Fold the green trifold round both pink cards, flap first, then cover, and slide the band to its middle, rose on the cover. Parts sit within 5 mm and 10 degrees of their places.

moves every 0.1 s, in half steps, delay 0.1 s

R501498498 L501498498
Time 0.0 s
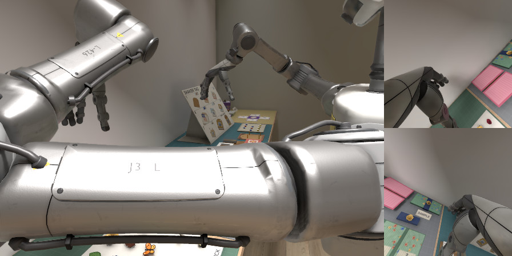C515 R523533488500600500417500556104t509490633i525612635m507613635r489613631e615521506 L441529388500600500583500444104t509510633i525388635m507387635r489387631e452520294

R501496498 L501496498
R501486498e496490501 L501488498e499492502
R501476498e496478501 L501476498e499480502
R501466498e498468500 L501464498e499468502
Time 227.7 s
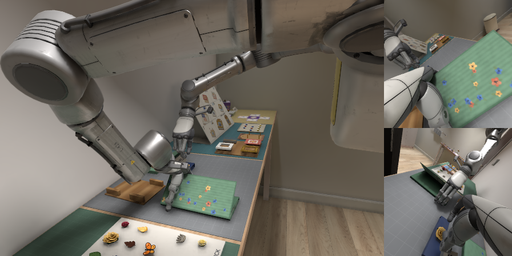C515 R492586473499600500466499406012t516530623i518571624m507547580r489544571e573492499 L488602424500600502460502408104t508518628i525379630m507379630r489378627e454495340

Li500501501
L501496498t500499500i500502501m500502501r500502501
Lt500499500i500499500m500501500
Lt500495502i500502501m500502501r500503502
L502496500t500500501i500501501r500502501
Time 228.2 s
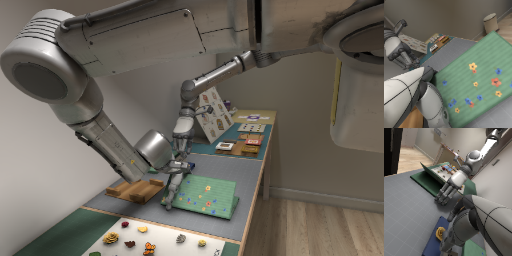C515 R492586473499600500466499406012t516530623i518571624m507547580r489544571e573492499 L488601424500600502460502408104t508517628i525380630m507380631r489380628e454495340

Lt500498502i500505503m500504502r500503502
L502496501i500501500m500501500
L502496501t500495501i500504501m500502500r500504502
L502494501t500490503i500506502m500503501r500506501
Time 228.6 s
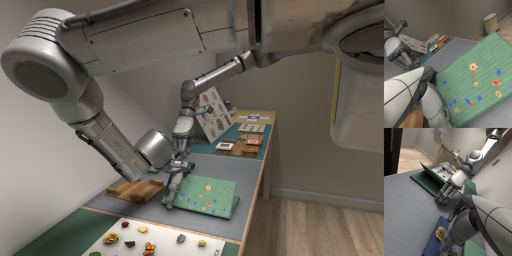C515 R492586473499600500466499406012t516530623i518571624m507547580r489544571e573492499 L488601425500600502460502408104t508516630i525383632m506383633r489383630e454495341

Lt500486503i500508503m500505502r500505501
L502496500t499487502m500504501r500502501
L502496500t499488503m500503501r500504501
Lt499489502i500505501r500503501
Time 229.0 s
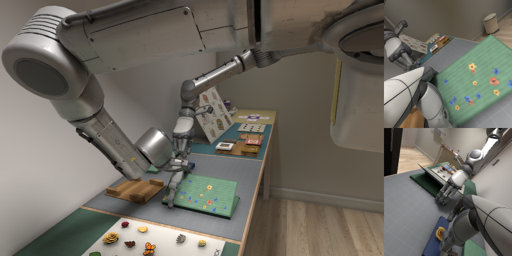C515 R492586473499600500466499406012t516530623i518571624m507547580r489544571e573492499 L488600425500600502460502408104t509510632i525387634m507387634r489387631e454494341

Lt499489502
L501500498502500500500t499488502m500502500
Lt499486503i500507503m500505501
Lt499486504
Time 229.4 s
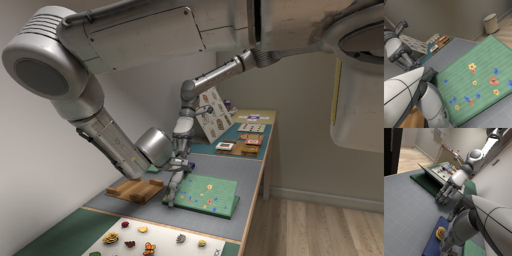C515 R492586473499600500466499406012t516530623i518571624m507547580r489544571e573492499 L488600425500600502460502408104t509510632i525388634m507388634r489389632e454494341

L501500498t499485504
Lt499484503i499505502m500503501
Lt499484503
Lt499484503
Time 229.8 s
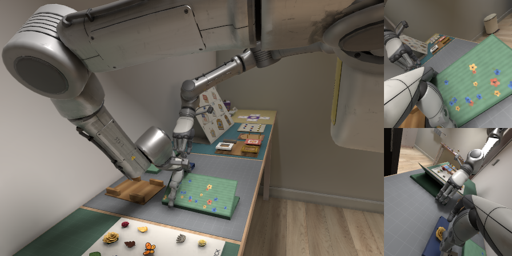C515 R492586473499600500466499406012t516530623i518571624m507547580r489544571e573492499 L489600425500600502460502408104t509511633i525389635m507389635r489389632e454493341

Lt499485503
Lt499484503
Lt499484503
Lt499484503i500504501
Re504522499 Lt499484503
Re510540500 Lt499484503
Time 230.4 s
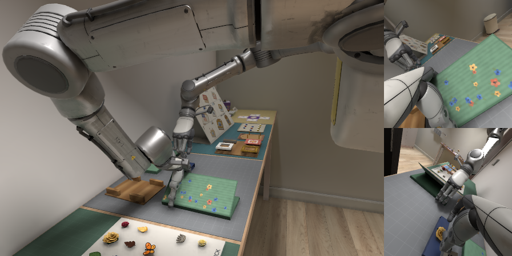C515 R492586473499600500466499406012t516530623i518571624m507547580r489544571e573492499 L489600425500600502460502408104t509511633i525390636m507389636r489390632e454493342

R503500497500500498500e516552498 Lt499484503
R501498498e518558496 Lt499484503
Re515552494 Lt499484503
Lt499484503
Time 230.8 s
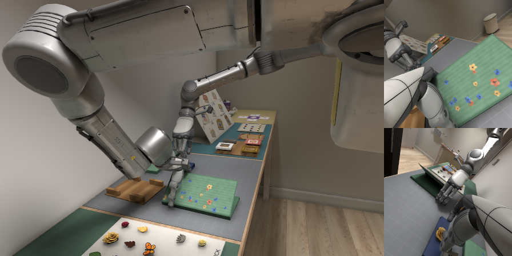C515 R492586473500600499466499406012t516530623i518571624m507547580r489544571e577501499 L488600425500600502460502408104t509511633i525390635m507389636r489390632e454493342

Lt499484503
Lt499484503
Lt499484503
Lt499484503
R505496497 Lt499484503
R515488492 Lt499484503
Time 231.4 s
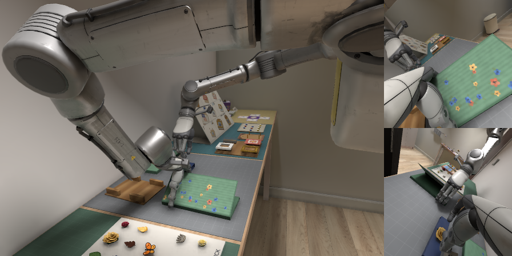C515 R492586473500600499466500406012t516530623i518571624m507547580r489544571e578504499 L488600425500600502460502408104t509511633i525390635m507389636r489390632e454493342

R529476485 Lt499484503
R550460476 Lt499484503
R565452462500502500500 Lt499484503
R571454444495506497500 Lt499484503i499503501
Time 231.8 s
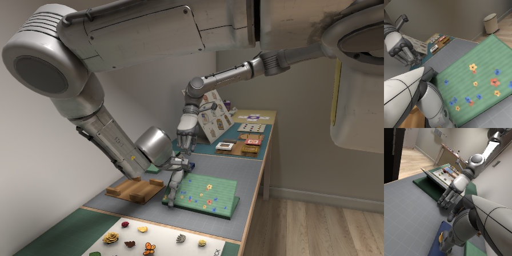C515 R498581470500600500466500406012t516530623i518571624m507547580r489544571e585501501 L488600425500600502460502408104t509511633i525390635m507389636r489390632e454493342

R565466425490512494500 Lt499484503
R550486408486516491500e526490506 L501500498t499484503
R540500398481520488500 Lt499490502i500502501m500502500
R535506395481522488500 L500500498500500500500t500498500i500501500m500501500
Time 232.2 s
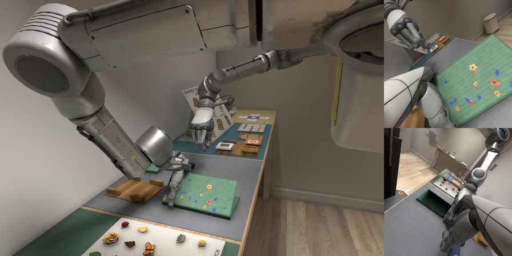C515 R511575455503600495459496409012t516530623i518571624m507547580r489544571e596495505 L489600425500600502460502408104t509511633i525389635m507389636r489390632e454493342

R535508395481522488500 Lt500501500i500499500m500499500r500499500
R533508396481522488500 Lm500498500r500498500
R526508399484520492500 L501498496t500497501m500499500r500499500
R510506411488514494500 L501500496t500497501
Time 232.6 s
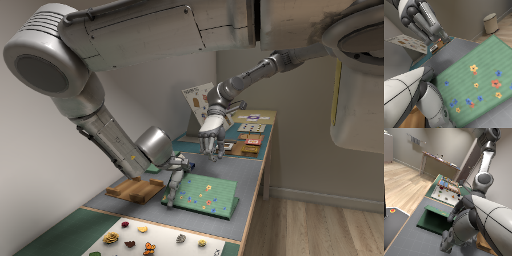C515 R518576436510598482446490417012t516530623i518571624m507547580r489544571e597499505 L488600425500600501460501408104t508515631i525390636m507389636r489389632e454493342

R496506423493508496500e466532487 L501502496t500501499i500494497m500496498r500496498
R482506430e453530484 Lt499506496i500491494m500492495r500492495
R478510440498502500500 L500502498t500501498i500489494m500496498r500496498
R484518457 L500502498t500502498i500493495m500496498r500495497
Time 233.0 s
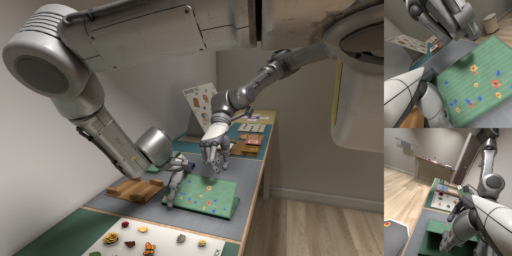C515 R519578416512596474438487423012t516530623i518571624m507547580r489544571e591505502 L488600425500600502460501408104t508516630i525385634m507384633r489384630e454493342

R492530475 L501502498i500497498m500497498r500496498
R500536490 Lt499505498i500497498m500493496r500493496
R502534500 L502500500500502500500t499505498r500494496
R503528503 Lr500497498
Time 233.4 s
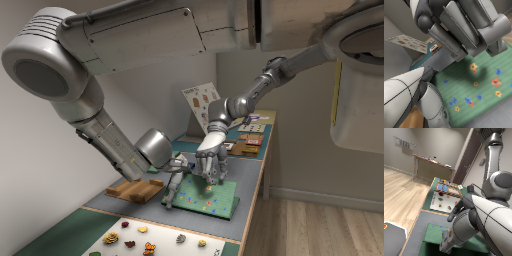C515 R516584410512596473438486423012t516530623i518571624m507547580r489544571e587512499 L488601425500600502460502408104t508519628i525377629m507378630r489378626e454494341

R505526505
R506524507
R504522507
R505522505
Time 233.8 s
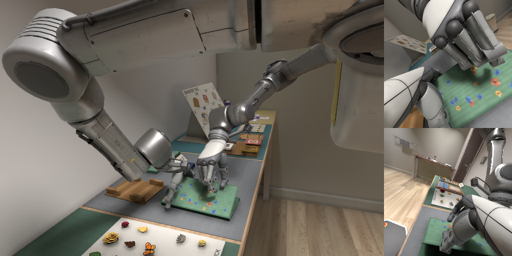C515 R516590412512596473438486423012t516530623i518571624m507547580r489544571e588515498 L488601425500600502459502409104t507522627i525376628m507375628r489375624e454494341

R505522505
R505522503
R502520501
R502518501
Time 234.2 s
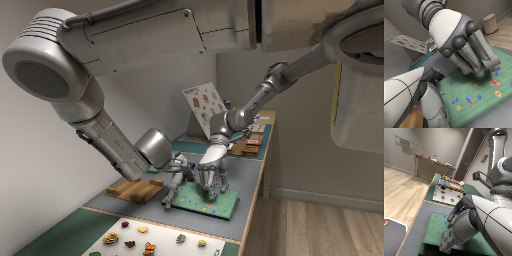C515 R517595413512596473438486423012t516530623i518571624m507547580r489544571e589517498 L488601425500600502459502409104t507522627i525375628m507375628r489375624e454495341

R502518501
R502516500
R501512498
R501506498
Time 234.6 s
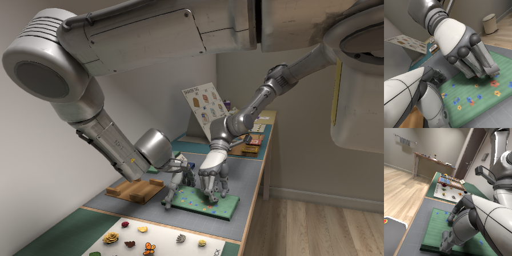C515 R517599414512596473438486423012t516530623i518571624m507547580r489544571e589519497 L488601425500600502459502409104t507522627i525375628m507375628r489375624e454495341

hold
Rt500500499
hold
Lt500498501i500503502m500503502r500502502
L501500498500502500500t500498501i500502501m500502501
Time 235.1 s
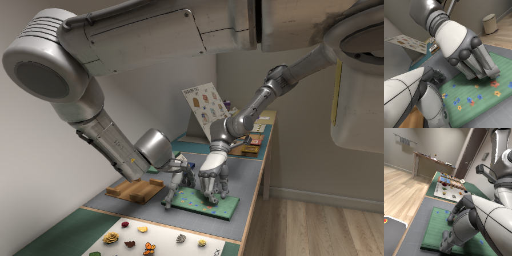C515 R517600414512596473438486423012t516531622i518571624m507547580r489544571e589520497 L488601425500600502459502409104t507522627i525376628m507375628r489375624e454495341

Lt500500499r500501501
Rt500500501 Lt500498501i500503502m500503502r500504502
L499498496t500497501i500504503m500505503r500506503
Lt501496503i500504503
